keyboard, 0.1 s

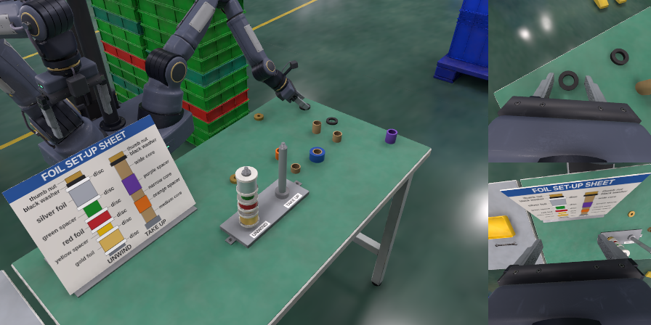R -370 485 750, 0 100 0, 68 0 73, 110. L 196 871 1418, 70 71 12, 16 0 -99, 60. Base. Camera 1699, -3 64 77, 100 4 0

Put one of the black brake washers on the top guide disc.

L> d2 f3 w1
